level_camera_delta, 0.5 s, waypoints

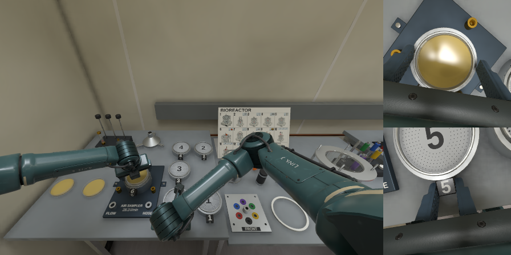R -58 554 234, 0 92 39, 100 1 -1, 25. L -232 495 389, -17 91 37, 90 0 43, 96. Base. Camera 573, 0 56 83, 100 0 0

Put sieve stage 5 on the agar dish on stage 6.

R486448523500500500490 L457470496500500500506 B500500500
